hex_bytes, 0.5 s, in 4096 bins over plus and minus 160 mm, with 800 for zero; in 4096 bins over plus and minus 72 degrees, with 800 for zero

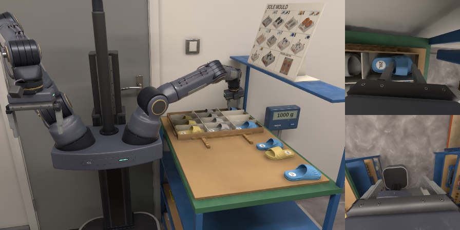R -389 336 737, 0 100 0, -98 0 -18, 110. L 374 577 1618, 11 97 23, 98 -15 16, 48. Base. Camera 642, 0 36 93, 100 0 0

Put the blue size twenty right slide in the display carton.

7FD8048008008008000005628705576EA7F07C7897800800800
